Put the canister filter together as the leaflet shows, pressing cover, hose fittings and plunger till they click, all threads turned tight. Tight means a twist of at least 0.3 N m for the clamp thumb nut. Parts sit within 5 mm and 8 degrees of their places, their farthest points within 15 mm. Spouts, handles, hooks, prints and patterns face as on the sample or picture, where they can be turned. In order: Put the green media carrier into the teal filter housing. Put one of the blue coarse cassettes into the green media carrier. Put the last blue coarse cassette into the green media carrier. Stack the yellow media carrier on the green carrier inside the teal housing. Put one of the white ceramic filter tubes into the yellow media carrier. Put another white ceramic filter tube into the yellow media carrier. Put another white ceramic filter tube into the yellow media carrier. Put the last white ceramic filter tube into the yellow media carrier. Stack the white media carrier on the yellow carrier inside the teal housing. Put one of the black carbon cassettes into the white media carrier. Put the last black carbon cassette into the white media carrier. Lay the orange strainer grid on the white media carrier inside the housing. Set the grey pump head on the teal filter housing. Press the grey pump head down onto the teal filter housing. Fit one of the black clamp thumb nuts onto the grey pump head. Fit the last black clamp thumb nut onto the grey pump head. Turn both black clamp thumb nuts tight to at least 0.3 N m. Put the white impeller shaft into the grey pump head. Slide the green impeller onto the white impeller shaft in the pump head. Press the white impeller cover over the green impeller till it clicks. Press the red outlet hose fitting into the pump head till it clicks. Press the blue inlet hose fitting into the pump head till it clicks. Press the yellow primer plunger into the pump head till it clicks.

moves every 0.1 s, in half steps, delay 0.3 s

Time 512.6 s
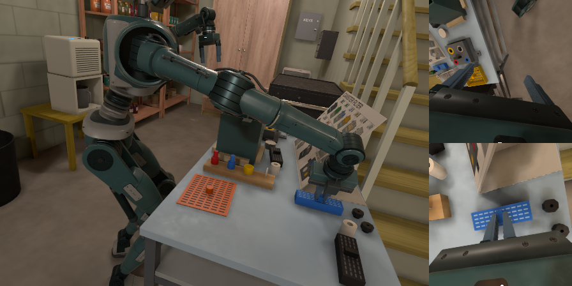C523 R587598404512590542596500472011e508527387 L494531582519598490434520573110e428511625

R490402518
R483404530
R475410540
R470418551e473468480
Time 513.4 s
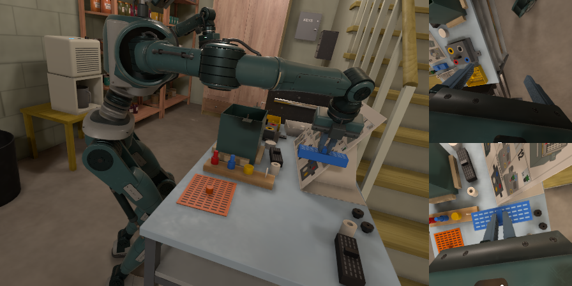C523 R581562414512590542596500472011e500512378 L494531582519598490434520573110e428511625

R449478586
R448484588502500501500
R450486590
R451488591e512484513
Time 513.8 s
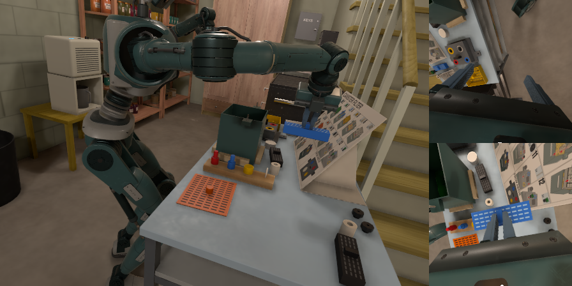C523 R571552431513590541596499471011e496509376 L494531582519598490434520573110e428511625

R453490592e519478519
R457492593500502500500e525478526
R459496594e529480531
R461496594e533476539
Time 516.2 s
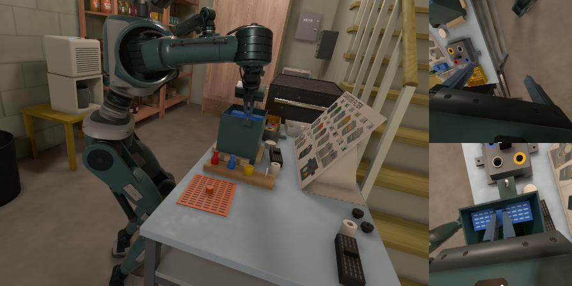C523 R538570500513590541595500469011e518503405 L494531582519598490434520573110e428511625

R500542500e505520504
R501532498e503516503
R501528498e502512501
R500530500e503514503
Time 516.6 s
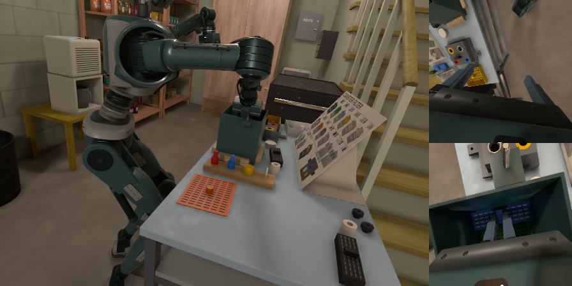C523 R538584500514590542595500469011e520509407 L494531582519598490434520573110e428511625

R499534502e504516506
R500532500
R500526500
R500522500
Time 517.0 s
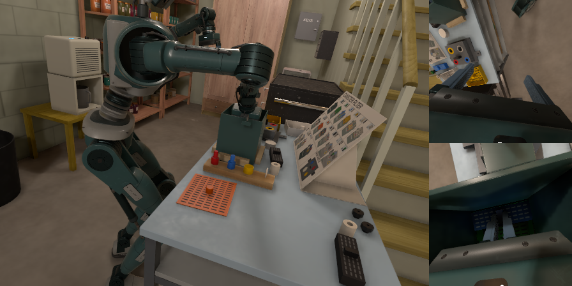C523 R538590500514590542595500469011e521513408 L494531582519598490434520573110e428511625

R500518500
R500512500
hold
R499504497500500500500
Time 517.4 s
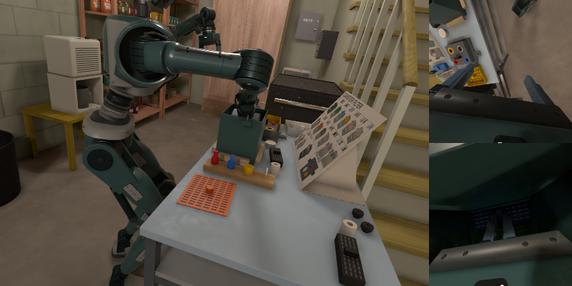C523 R539596500514590542595500469011e522516409 L494531582519598490434520573110e428511625

hold
R501504498500500500510
R500504500500500500507
R500502500
hold
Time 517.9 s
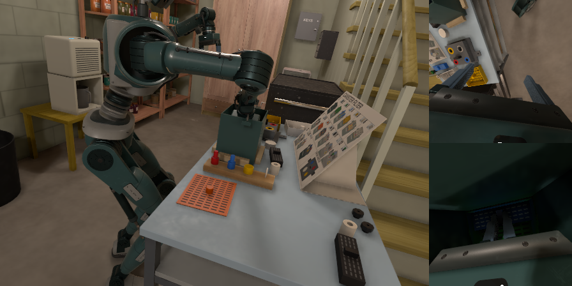C523 R539597500514590542595500469011e522517409 L494531582519598490434520573110e428511625

hold
hold
R500480500 L496506518498494499460
R499456497497500501500 L493512540498488499460
R497428490495504502500 L486522565496480501460
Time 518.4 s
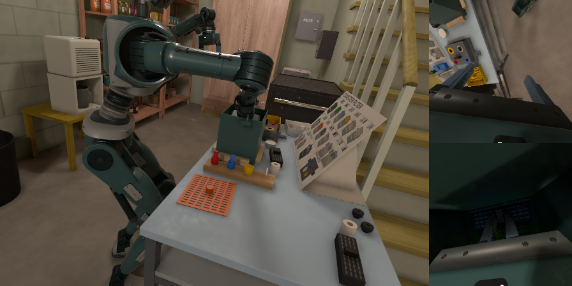C523 R539597500514589542595500469018e522517409 L494531582519598490434520573110e428511625

R495414477494508506500e486446480 L483530581494474500460
R492410461493512508500 L481534586491468501460
R487414445490514509500 L480536588489464500460
R485422433488516511500 L483534581489464500460
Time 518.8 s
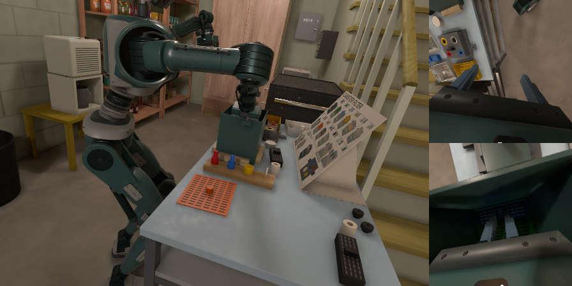C523 R538586498513591540594500467018e521512407 L492535592520597489427522564088e421513626

R483426426485516512500 L483530573491464501460
R483432420483520513500 L489522556493472502467
R484436418483522513500e459468458 L495512534496480501500
R483440416481524512500 L499506516498490499500
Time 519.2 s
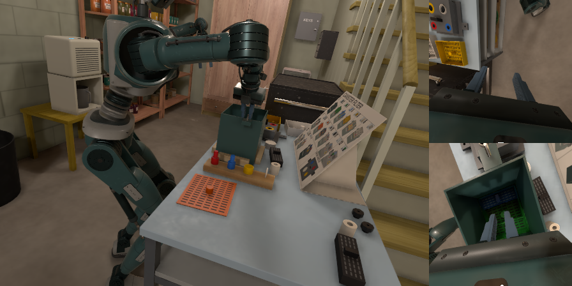C523 R535567485511594532590504457018e514502397 L488542611523596486413526541052e407517624

R481440413481524512500
R480442411482522511500
R480444411482520509500
R480446411485518507500
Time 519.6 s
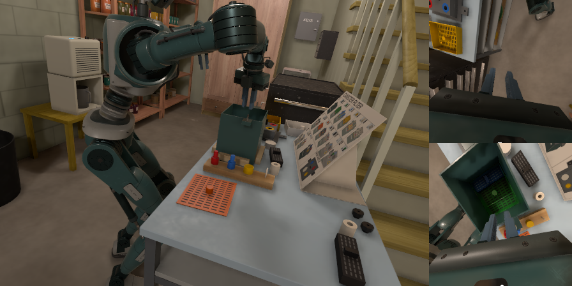C523 R531553467506598518581505442018e505496388 L487545617524596486408527528023e403517623

R481448409485516506500
R482452411488514504500
R483456420490510505500
R487466440492506504500
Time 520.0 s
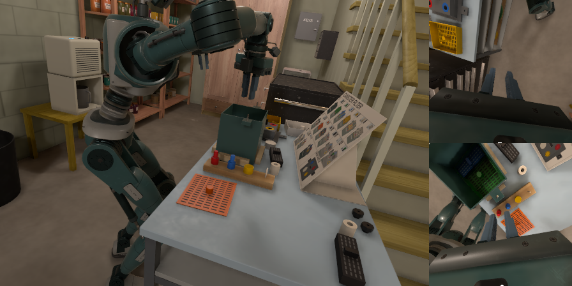C523 R527541448502600506572502431018e495495378 L487545617524596486408527528023e403517623

R493478459
R496490480
R500496494500500500500
hold
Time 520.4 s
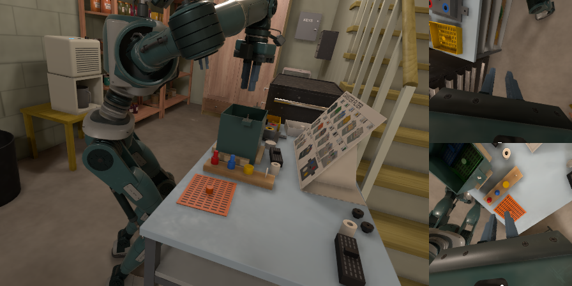C523 R523532433500600500567500426018e487499372 L487545617524596486408527529023e403517623

hold
hold
B500502496
B499505489
B499508481
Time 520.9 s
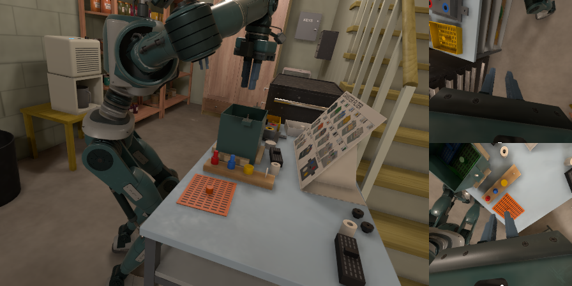C523 R523531431500600500567500426018e486500371 L487545617524596486408527529023e403517623

B499511473
B499515465
B498518458
B498521451
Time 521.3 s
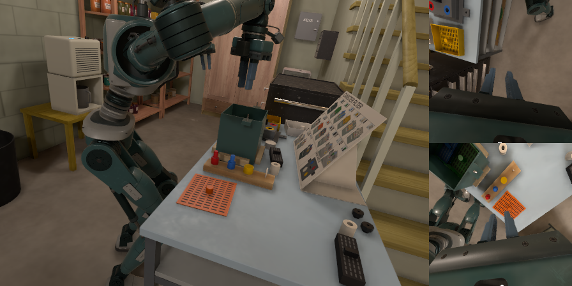C523 R520531430500600500564500423018e481499371 L491545617524596485409527532023e406517625

B498523445
B498526439
B498528434
B498530430
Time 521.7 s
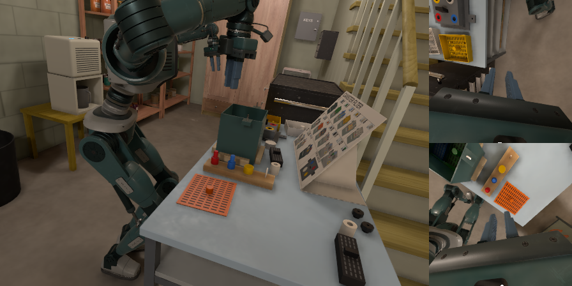C523 R508531425500600500553500415018e464500372 L506545615521596482415527544023e421517634

B498531426
B498533423
B498534421
B498534419
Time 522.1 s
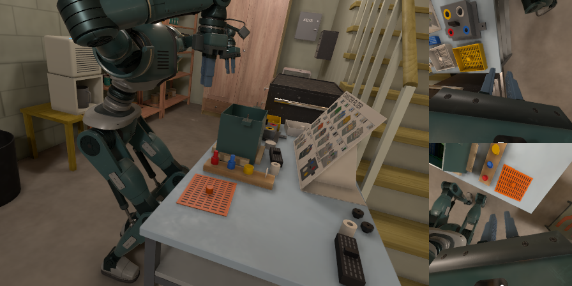C523 R490531422500600500535500406018e437500378 L527545607517596478426527561023e447517643

B498535418
B498535418
B498535419
B498534420
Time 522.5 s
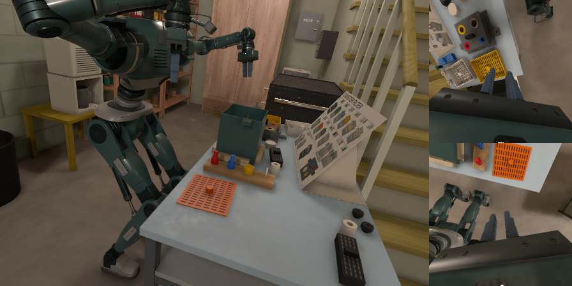C523 R468531422500600500511500401018e406500393 L549545594511596475443527577023e479517648

B498533422
B498531425
B498529430
B498528434
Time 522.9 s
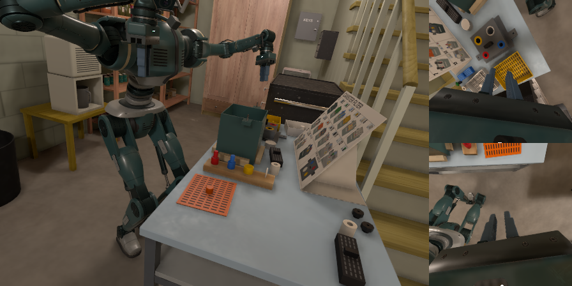C523 R447531428500600500486500401018e379500415 L567545575505596473463527589023e513517644

B498526439
B498523445
B498521451
B499518458
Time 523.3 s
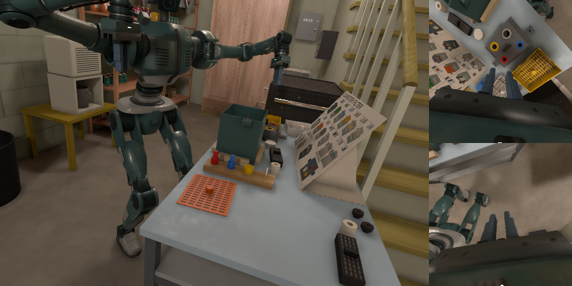C523 R430531437500600500465500406018e360500440 L578545555499596472483527595023e542517634

B499515465
B499511472
B499508480
B499505488
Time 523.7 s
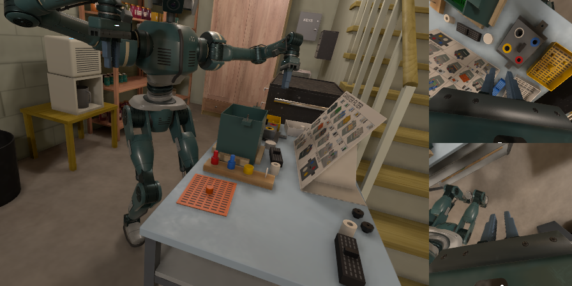C523 R420531446500600500452500412018e351500459 L584545541495596473497527596023e560517623

hold
hold
hold
hold
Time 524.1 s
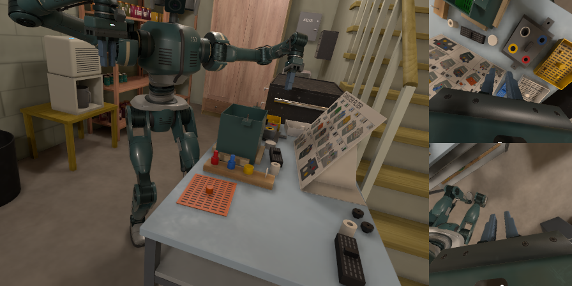C523 R417531449500600500448500415018e348500468 L585545535494596473502527596023e567517618

hold
L514508507499494502500
L531520515499488504500
L548536521499478508500
L561548525499470510500
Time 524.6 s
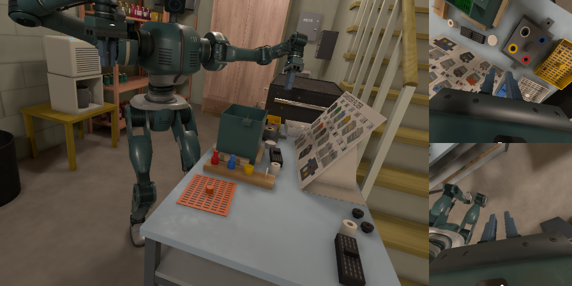C523 R417531449500600500448500415018e348499468 L585545535494596473502527596023e567517618

L565554527498462512500
L564556524499458515500
L561556515498454518500
L557554507498452518500
